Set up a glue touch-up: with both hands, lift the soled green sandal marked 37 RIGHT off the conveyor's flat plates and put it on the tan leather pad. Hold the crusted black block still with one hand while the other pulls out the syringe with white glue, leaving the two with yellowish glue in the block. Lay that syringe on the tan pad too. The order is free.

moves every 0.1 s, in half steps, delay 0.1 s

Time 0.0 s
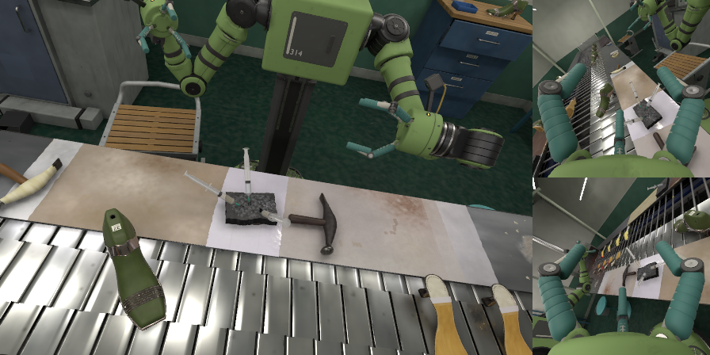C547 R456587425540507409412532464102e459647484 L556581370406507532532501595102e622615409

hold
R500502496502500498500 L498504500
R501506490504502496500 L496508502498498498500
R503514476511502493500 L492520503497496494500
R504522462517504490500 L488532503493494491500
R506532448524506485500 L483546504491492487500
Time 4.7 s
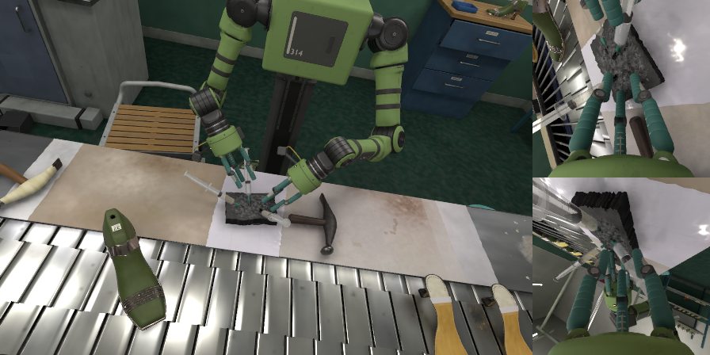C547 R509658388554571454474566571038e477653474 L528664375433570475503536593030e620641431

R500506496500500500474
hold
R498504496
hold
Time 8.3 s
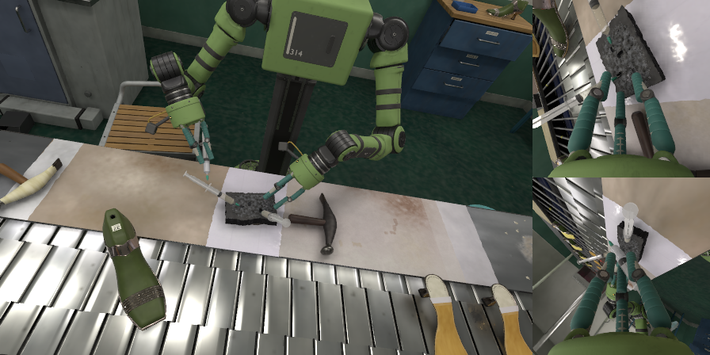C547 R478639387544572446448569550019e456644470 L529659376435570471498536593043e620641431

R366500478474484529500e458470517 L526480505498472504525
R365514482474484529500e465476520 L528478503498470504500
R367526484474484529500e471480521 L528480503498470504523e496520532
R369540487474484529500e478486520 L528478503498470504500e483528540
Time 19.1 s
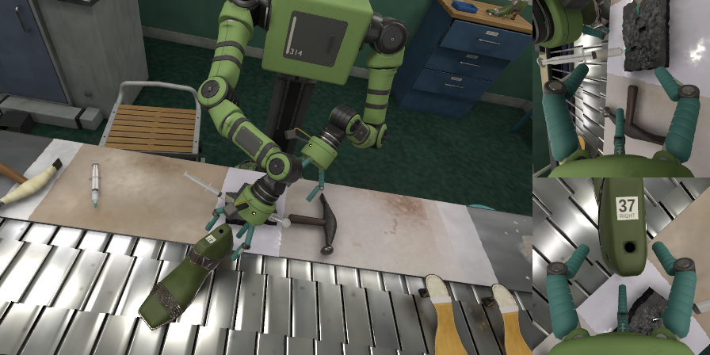C547 R500661341453581464412463531094e486616418 L540650378450566444457538582097e614651447

hold
R500494502 L500500500
R502484502e490490497
R499466506498496498500e470480495 L496494496e486502496
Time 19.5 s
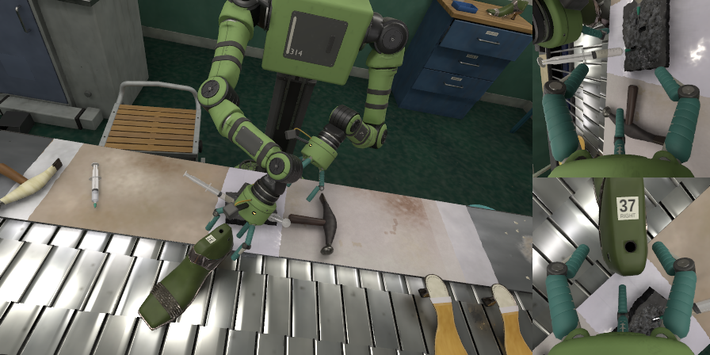C547 R501661341454581464412463531094e486616418 L541650377449566444457538582097e614651447

R493448507497494494500e450470496 L489486491e470504495
R480434512493488489500e421462503 L476470479e439502489
R470426513490482483508e400454512 L463460470e416498480
R458432513489476477500e378452526 L452448460e410486461
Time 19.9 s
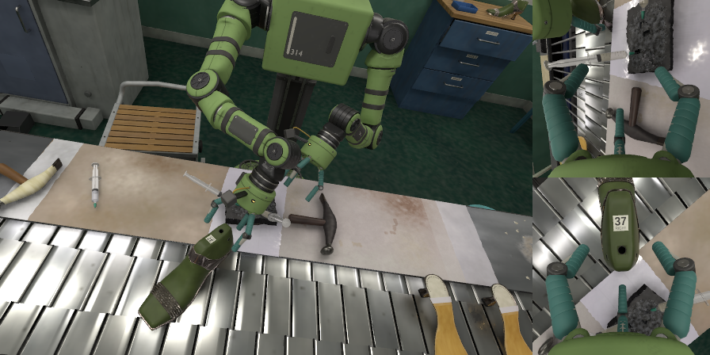C547 R499652342458581459410468528094e479611418 L539647375449566444457538582097e610651446

R450442512487472472500e372458543 L443442455
R441462505485468470500 L437440450
R436482498483466470500 L432444448
R435506488481466470500 L428452445
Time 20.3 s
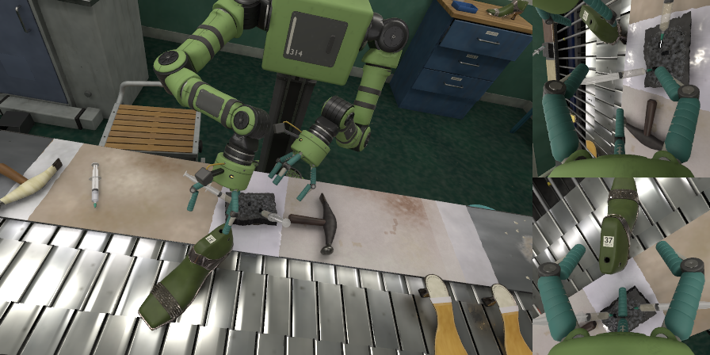C547 R491643344479582447402484514102e459605424 L529638368449566444457537582097e596648438

R438524481481468470500 L424460445
R445540471481468470500 L420474442
R452550464483468470500 L420488440
R459558459481466470500 L423506439
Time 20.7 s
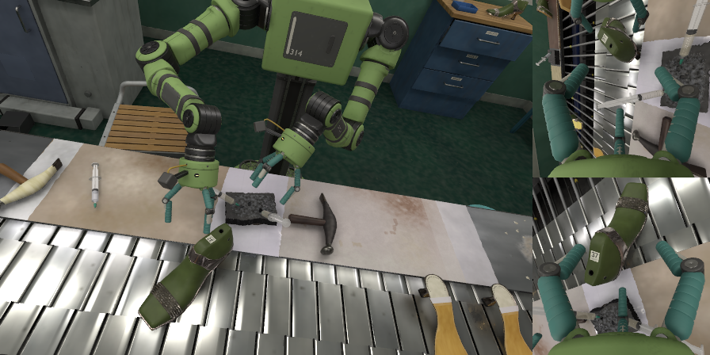C547 R481647340504578438400502496102e445607436 L516632358450566444457537582097e585640429

R463560457481468470500 L427520439e459456471
R467560458483470474500 L433538438
R470552460485476476500 L443550437
R480542467486482482500 L455556440
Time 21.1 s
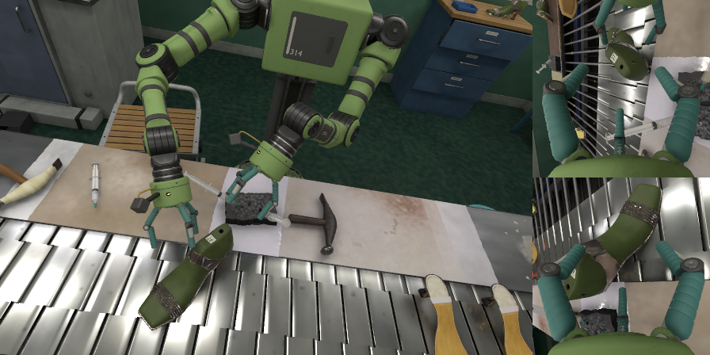C547 R475657333529569434404518476102e443611440 L504635348450566444458537582097e576632424

R486532478489488487500 L468554448
R493518487 L480544461
R496508496498496498500 L489532475
L496520485
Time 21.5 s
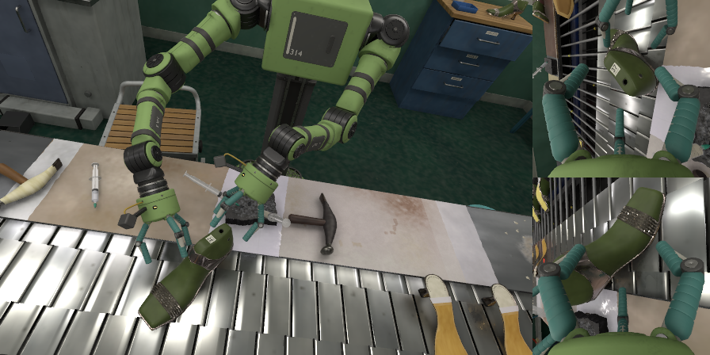C547 R472662330539563433408523469102e448615437 L498644339450566444458537582097e572626421

hold
hold
hold
hold
L500500500e513496489
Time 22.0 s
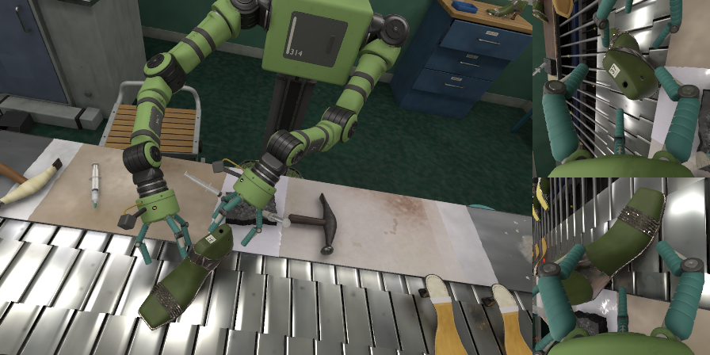C547 R472662330539563433408523468102e449615437 L498645338449566444457538582097e571625421

Le525492479
Le534486472
Le534484472
R500502498 L498502498e525482475
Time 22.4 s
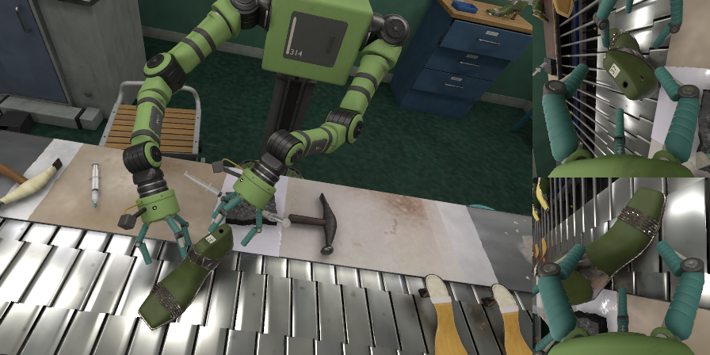C547 R472662330539563433408523468102e449615437 L498645338450565444457538582097e574624418

R499506494 L495506495e510484483
R498510486 L487510490
R497516475500502500500 L478516483500502500500
R498522470 L470522478
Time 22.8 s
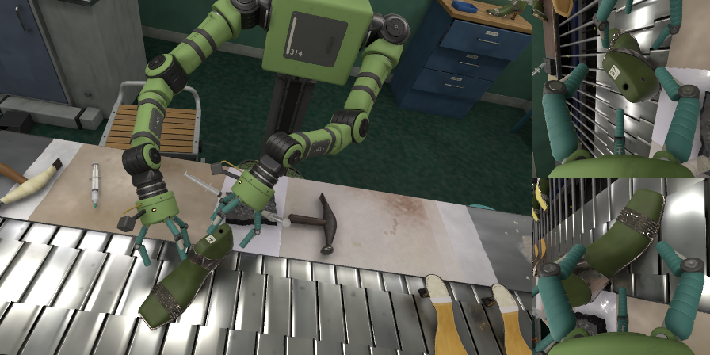C547 R472663328539563433408523468102e450615436 L496646337450566444457538582097e577622415

R500524468 L471528474500502500500
R504522470500502500500 L471528476500502500500
R509520473 L476528479
R510520481 L484524484
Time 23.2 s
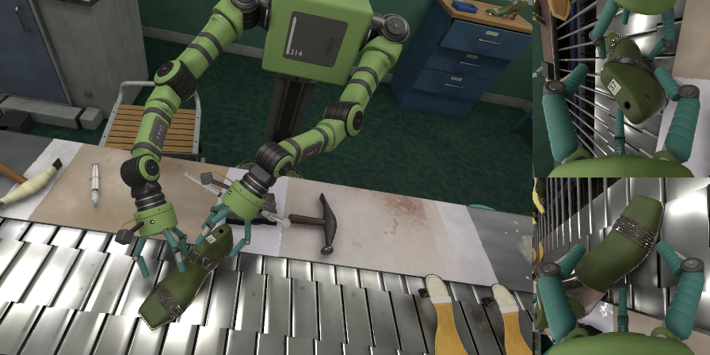C547 R472667323539563433408524469102e457615430 L491651333449566445458537583097e571616414

R510514485 L489518489
R505510491 L495510493
hold
R500502498500500500463 L498502498500500500460
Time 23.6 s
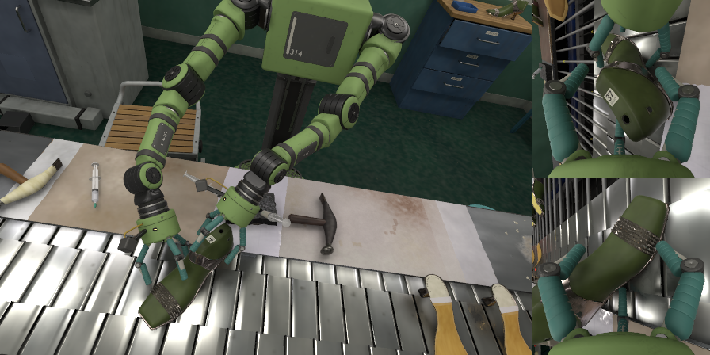C547 R473669321538563432408523470102e463615426 L489654331449566445459538583097e565610414

R502500498
L498502498
hold
hold
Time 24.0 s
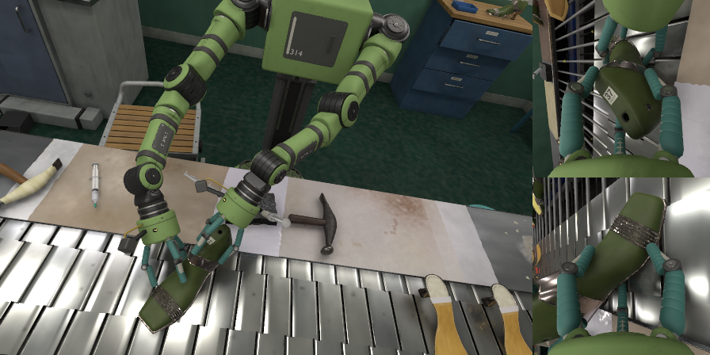C547 R473669321538563432408523469080e464615425 L490654330449566445458538583073e565609414

hold
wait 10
R500498496500496496500 L498498500
R502494496501492492500 L498494500
R502482496 L498482500
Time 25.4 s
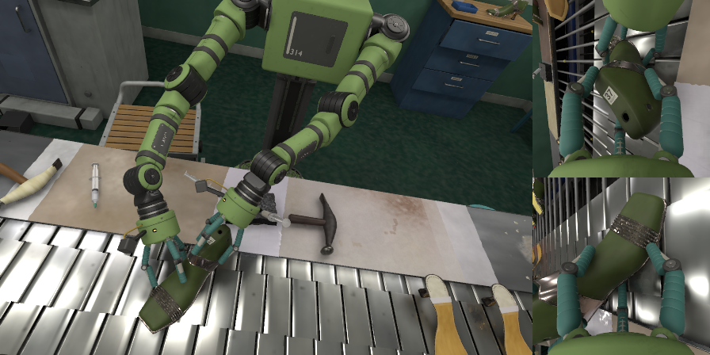C547 R473669320540563433408524469080e464614425 L489654330449566445458537583073e564609414

R502466498 L498468502
R502448500 L500450504
R502442504 L497442506e518494488
R502448502 L498450504
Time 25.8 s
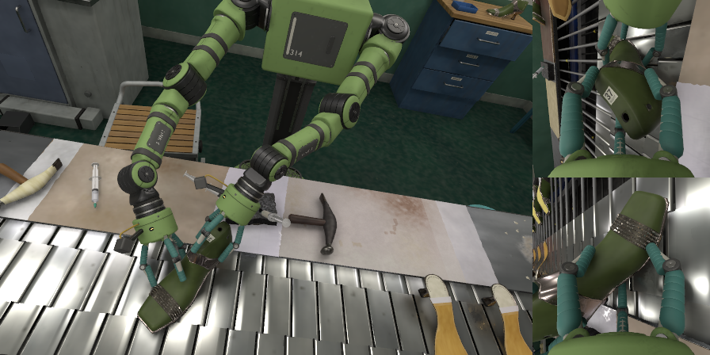C547 R474665320542562434409526467079e464612424 L489649330450566444458537583072e565609414

R502462500 L498462502
R502478500 L500478502
hold
R502492502
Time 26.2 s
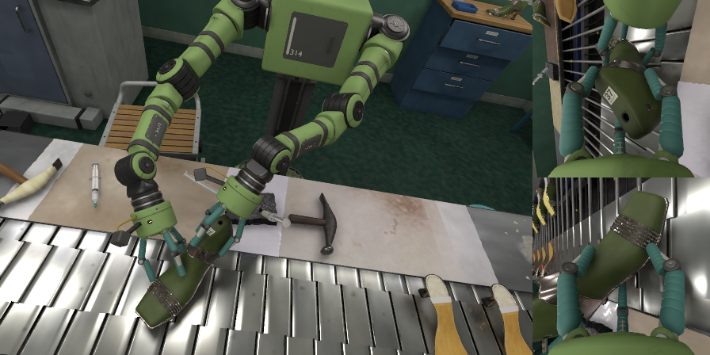C547 R474659320542562434409527467079e460611426 L489644330450566444458537583072e567608412

hold
hold
hold
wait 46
Re508508499
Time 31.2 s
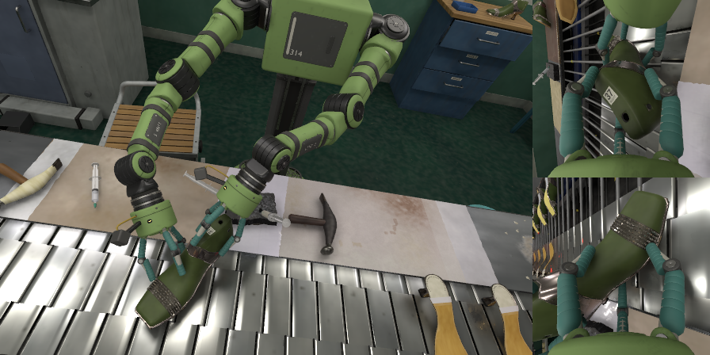C547 R474659320542562434410527467079e459611426 L489643330449566444458537583072e567608412

hold
Re516518498
Re518518498
Re522520499
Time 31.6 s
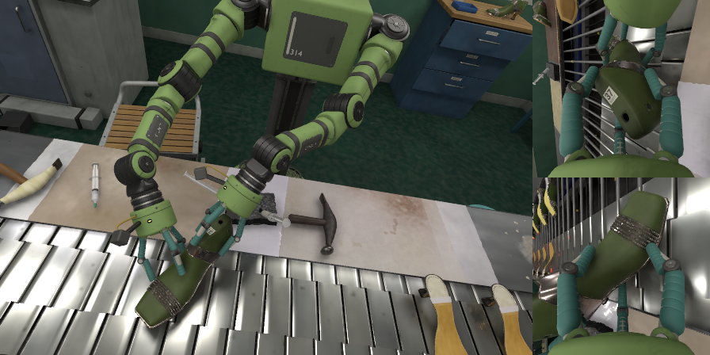C547 R473659320542562434410526467079e460612426 L489643330449566444458537583072e567608412

R502496500
Re523514497
R499492508 L495494509
R496488518500502500500 L492488519500504500500
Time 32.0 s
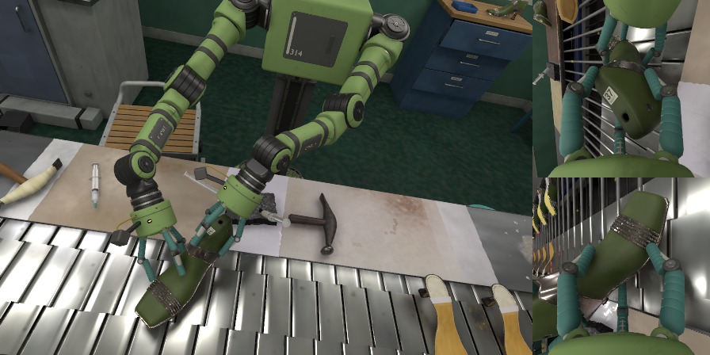C547 R474659320543562434410526466079e464615426 L489643330449566444458537582072e567608412

R486476537500506500500 L486478537500508500500
R477464558500508500500 L480466554498512500500
R468452581500512500500e431546593 L471452577500516500500
R462442602500516498500e423540608 L465444595500520500500
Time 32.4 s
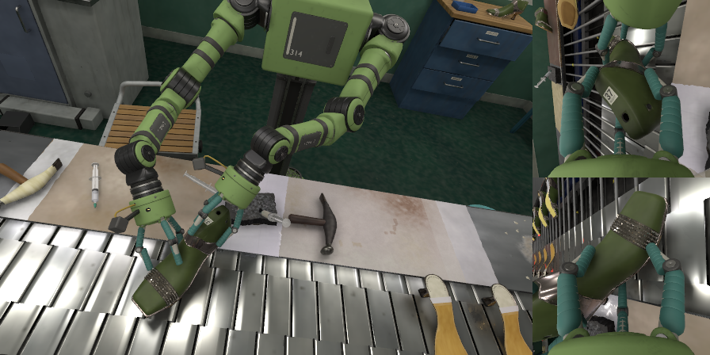C547 R471655326540562432408526470079e459621432 L487640336448566446460538584072e569610413

R456438616500518498500 L461438606500522500500
R453438623500518500500 L458438614500524502500
R453442627500518500500 L458442618500524502500e499518510
R453448629500520500500 L456450620500524502500e495514511
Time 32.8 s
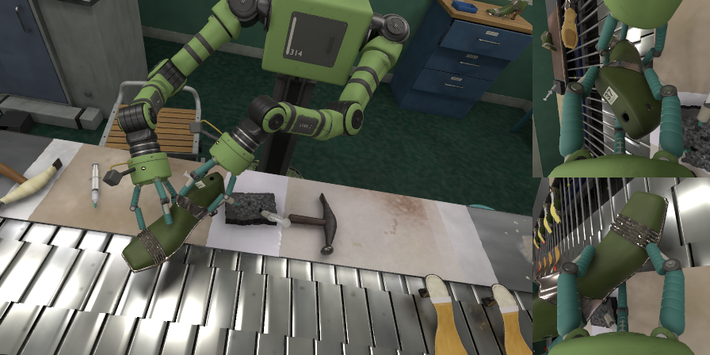C547 R464646345533561428406526480079e446627451 L481630353442566452470538587072e570615414

R452460631500520500500 L456460620500524500500e490510513
R452472633502520500500e448472637 L455472622500524500500e486514518
R454492632502518500500e464474639 L456492620500524500500e485520522
R457512628502518500500e486486639 L458512618500524502500e492522519
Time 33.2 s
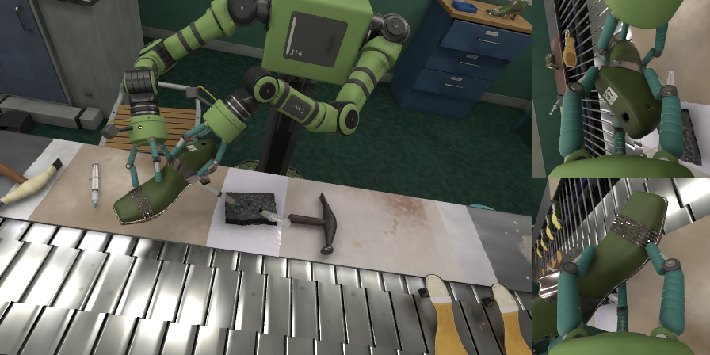C547 R455639367524561424404527492079e435624474 L473624372437566459480538590072e568617417

R460538618502518500500 L461538608500524502500e502526516
R463560608502520502500 L464562598500524502500e508530517
R469582591502518502500 L470582581502524500500e512536521
R475592576502516502500 L474592567500522500500e514534518
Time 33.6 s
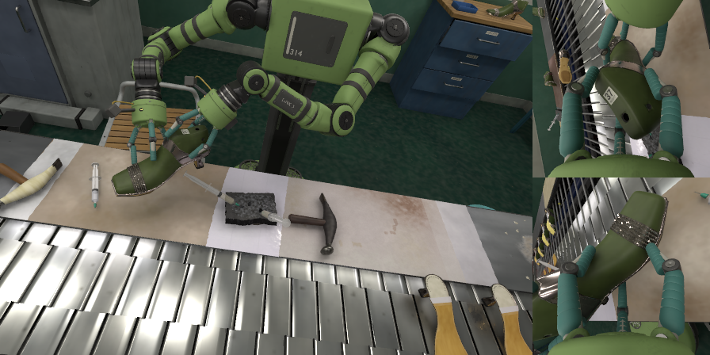C547 R448646386515561422404527502079e435624497 L467631390433566466491538592072e568622420

R481592556502512500500 L480592550500518500500e514532516
R487584539502510500500 L486584535e514528516
R495566522 L493566521500510500500
R499548510 L497548512
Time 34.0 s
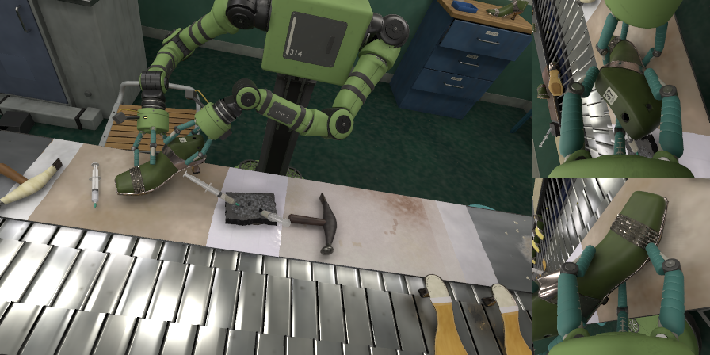C547 R445661396509561421404527510079e444630510 L463646398430566472498538593072e569627423

R502528504 L499530506
R502516502 L500516504
R502506500
R502502498502500500523 L500502502500502500525
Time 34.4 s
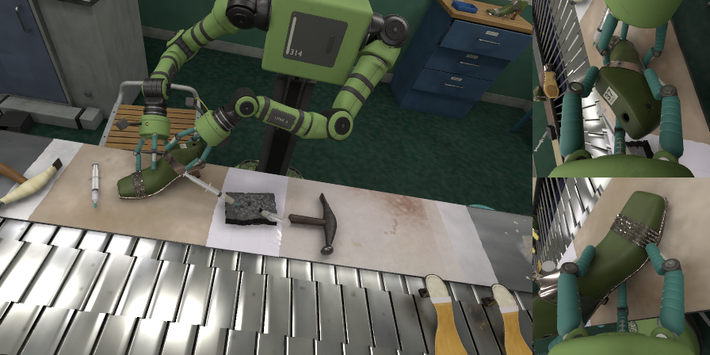C547 R444666397508561421404527511079e446632511 L463651399430566472499538593072e570630425

R502502500504502502500
R500502502505506507500
R498500504505508507500
hold
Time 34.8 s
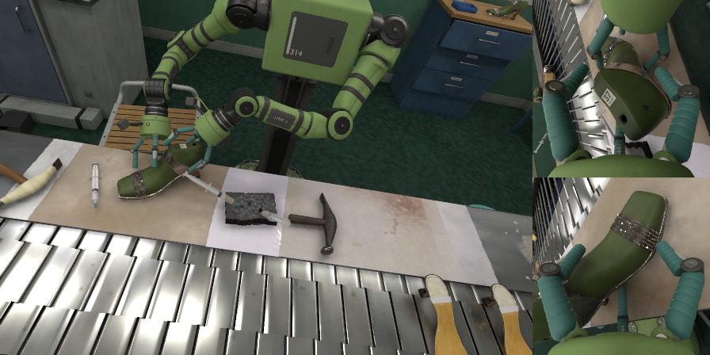C547 R445666397506562422404525513102e447632511 L463651399430566473500538593097e570630425

R500500500502502502500
hold
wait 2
R500496504 L504496500
R499492510 L510488503
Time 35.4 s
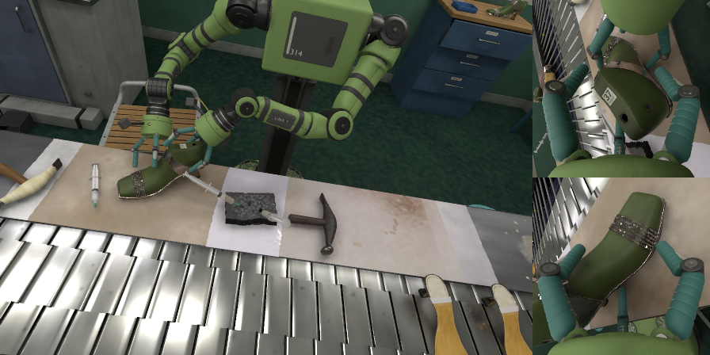C547 R445666397504563422404523514102e448633510 L463651399430566473500538593097e570630425

R500484520 L517478508e512510501
R499476528 L525466511e511514507
R496468536 L533452512e513514506
R487464543 L537438512e517504496
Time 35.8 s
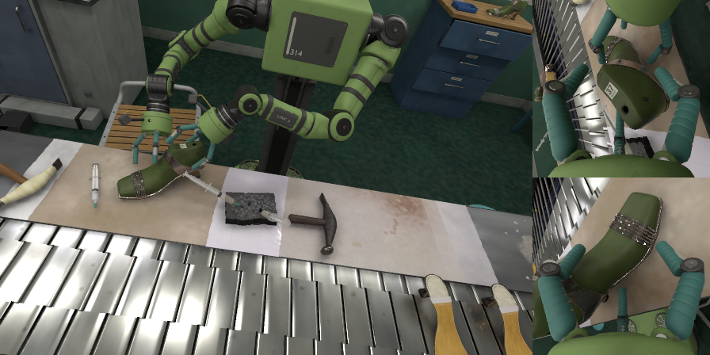C547 R444664399504563422404523514102e448632513 L465648400430566473500538593097e572631425

R474462549 L539424515e514494486
R463462554 L539412515e509484479
R451464557 L539402515500500500500e503476474
R443466558 L537398512e497468473
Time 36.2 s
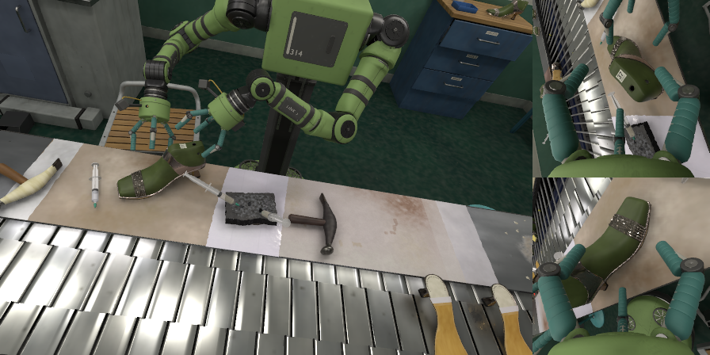C547 R441658407504563423404523515102e447626521 L472636402429566473500538593097e574631424

R441468555e511472542 L533400512e493466475
R446472550e521492531 L529412511e488466479
R459480538 L521434509e490472483
R473486525 L515454506
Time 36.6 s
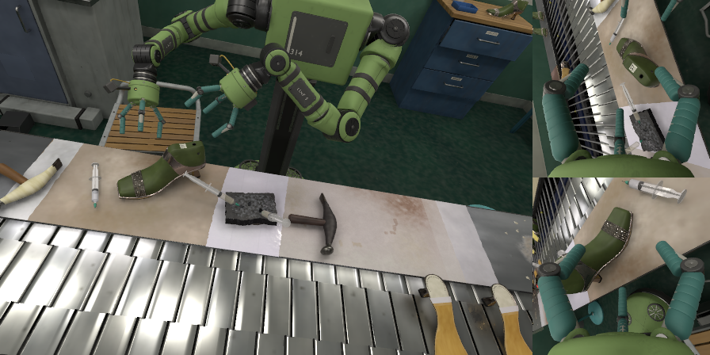C547 R432652416504563422404523514102e449621528 L478620404429565473500538593097e573626420

R486492513 L508476503
R493496505
R498500502
L500498500
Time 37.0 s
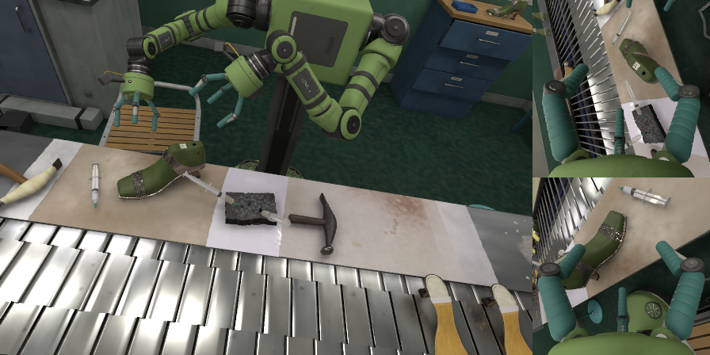C547 R428650420504563422404523514102e450621529 L480614405430566473500538593097e572623418

hold
hold
hold
hold
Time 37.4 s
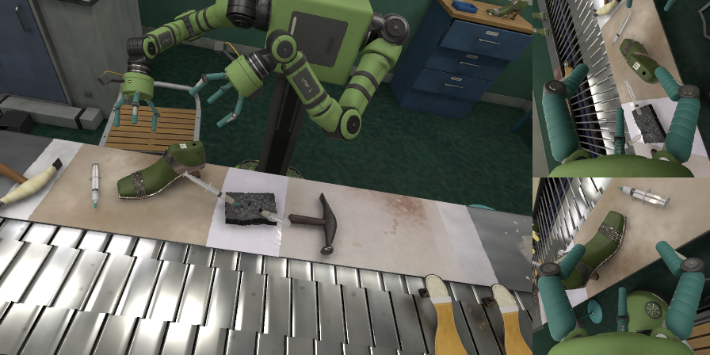C547 R428650420504563422404523514102e450621529 L480614405430566473500538593097e572623418

hold
hold
hold
hold
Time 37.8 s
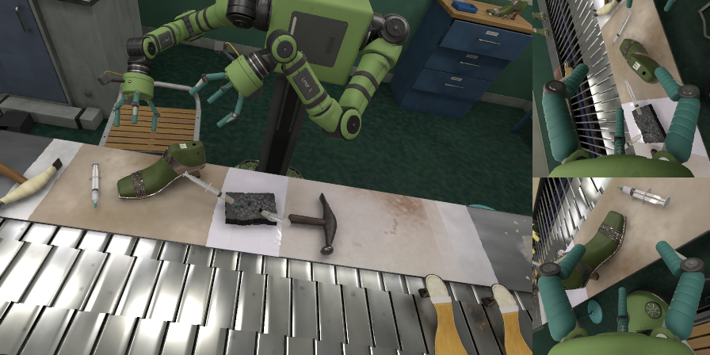C547 R428650420504563422404523514102e450621529 L480614405430566473500538593097e572623418

done
